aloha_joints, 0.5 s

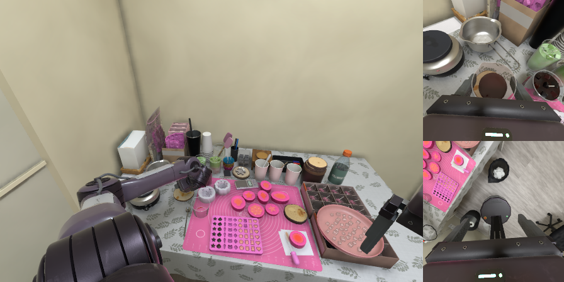R joints 165 7 -126 107 -40 64 -164, 375 8 462, 0 0 -100, 0 -100 0, 110. L joints -5 63 -2 79 -48 -67 -37, 395 687 80, 1 71 -70, 100 0 1, 77. Torso joints 745. Camera 107 76 728, 50 68 -53, 81 -59 0
[-0.086, 1.097, -0.039, 1.374, -0.832, -1.162, -0.647, 0.70, 2.877, 0.124, -2.194, 1.867, -0.703, 1.119, -2.871, 1.00, 0.745]

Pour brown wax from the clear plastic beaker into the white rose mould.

[0.150, 0.860, 0.100, 1.414, -1.112, -1.360, -0.608, 0.65, 2.877, 0.124, -2.193, 1.867, -0.703, 1.119, -2.870, 1.00, 0.745]
